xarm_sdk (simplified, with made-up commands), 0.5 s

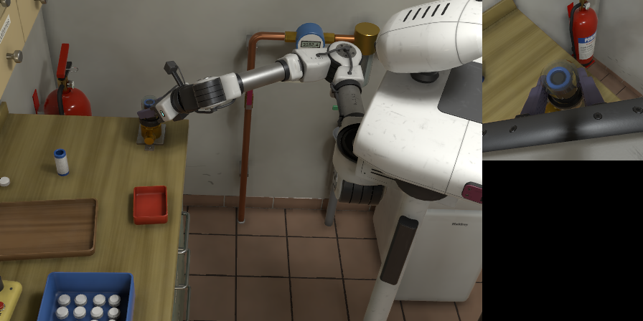R 814 -71 86, 81 -10 -58, -12 -99 0, 43. Base. Camera 95 1059 1142, 27 -68 -68, -91 -41 4
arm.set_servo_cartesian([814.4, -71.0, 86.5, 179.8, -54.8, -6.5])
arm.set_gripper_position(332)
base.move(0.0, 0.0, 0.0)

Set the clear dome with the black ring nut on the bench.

arm.set_servo_cartesian([814.7, -69.2, 155.4, 179.6, -54.3, -6.4])
arm.set_gripper_position(271)
base.move(-0.2, 0.0, 0.0)
